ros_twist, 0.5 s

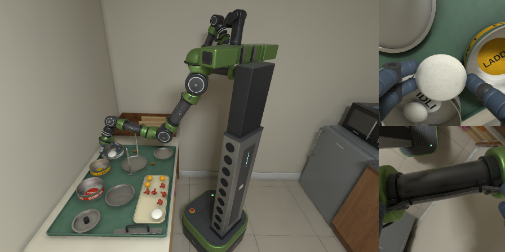R 276 -196 1514, 0 0 -100, 100 0 0, 126, tips 0 -75 146, 12 74 147, -12 74 147. L 471 611 926, -1 -12 -99, 2 99 -12, 51, tips 0 35 145, 12 -34 147, -12 -34 146. Base. Camera -605 895 1697, 65 -59 -48, -66 -75 3

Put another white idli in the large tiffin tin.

right_twist: {linear: {x: 0.000, y: 0.000, z: 0.000}, angular: {x: 0.00, y: 0.00, z: 0.00}}
right_gripper: {position: 0.126}
right_thumb: {thumb_x: 0.000, thumb_y: 0.000, thumb_z: 0.000}
right_index: {index_x: 0.000, index_y: 0.000, index_z: 0.000}
right_middle: {middle_x: 0.000, middle_y: 0.000, middle_z: 0.000}
left_twist: {linear: {x: 0.119, y: -0.049, z: 0.007}, angular: {x: -0.02, y: 0.00, z: -0.10}}
left_gripper: {position: 0.037}
left_thumb: {thumb_x: 0.000, thumb_y: 0.000, thumb_z: 0.000}
left_index: {index_x: 0.000, index_y: 0.000, index_z: 0.000}
left_middle: {middle_x: 0.000, middle_y: 0.000, middle_z: 0.000}
cmd_vel: {linear: {x: 0.000, y: 0.000}, angular: {z: 0.000}}
